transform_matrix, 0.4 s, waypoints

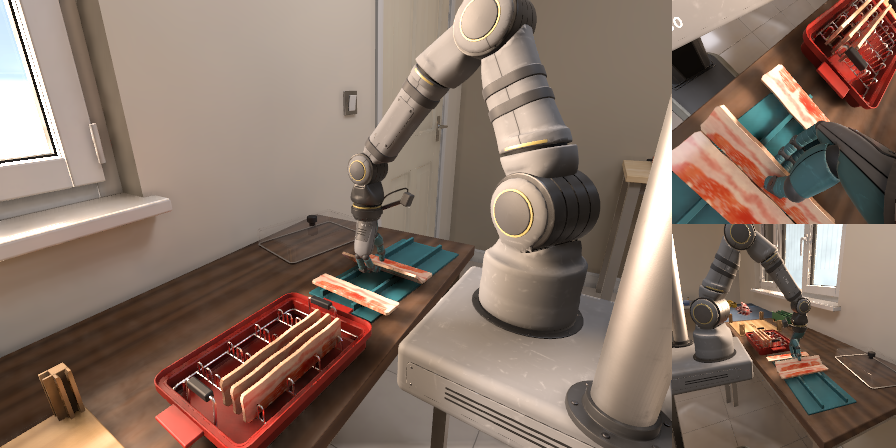R 367 -72 52, -2 -57 -82, 3 82 -57, 13, tips 13 24 104, 17 50 105, 3 50 105. Base. Camera -16 537 410, 60 -73 -34, -78 -62 -3
matrix: -0.999 0.034 -0.018 0.367 0.038 0.819 -0.573 -0.072 -0.005 -0.573 -0.819 0.052; gripper: 0.013; thumb: 0.013 0.024 0.104; index: 0.017 0.050 0.105; middle: 0.003 0.050 0.105
base: 0.000 0.000 0.000

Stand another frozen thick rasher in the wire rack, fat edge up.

matrix: -0.996 0.070 -0.046 0.377 0.084 0.824 -0.560 -0.065 -0.001 -0.562 -0.827 0.074; gripper: 0.000; thumb: 0.013 0.032 0.105; index: 0.017 0.043 0.105; middle: 0.003 0.042 0.105
